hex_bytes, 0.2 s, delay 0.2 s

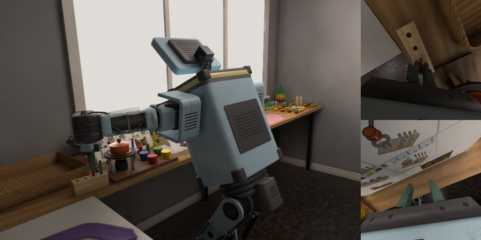R 126 483 1759, 0 100 0, 86 0 50, 40. L -430 475 1178, 0 100 0, -1 0 100, 11. Base. Camera 584, -1 22 97, 100 4 0

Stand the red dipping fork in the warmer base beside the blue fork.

800800800800800800A2A8007FF6C7800800800EC4800800800
